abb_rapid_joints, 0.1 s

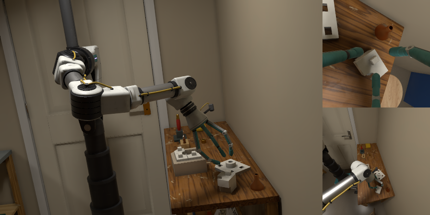R joints 64 63 -72 106 -130 70 -47, 606 -314 123, 52 -11 -85, 4 -99 15, 50, tips 0 -32 199, 27 16 199, -28 16 200. Torso joints 457. Base. Camera 615 -1560 633, -17 96 -23, 98 14 -12
MoveAbsJ [63.7,63.1,-72.0,106.3,-130.5,69.6,-47.4], vmax, fine, tool0;
g_MoveTo 50.2;
Set_thumb [0.0,-31.5,199.3];
Set_index [27.1,15.6,199.2];
Set_middle [-27.6,15.5,199.7];
Set_torso [456.5];
Set_base [0.0,0.0,0.0];

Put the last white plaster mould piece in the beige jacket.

MoveAbsJ [65.1,60.6,-71.8,98.8,-122.4,72.0,-54.5], vmax, fine, tool0;
g_MoveTo 37.2;
Set_thumb [0.0,-27.1,198.8];
Set_index [22.8,13.0,199.2];
Set_middle [-22.3,12.9,198.6];
Set_base [0.1,-0.1,0.0];
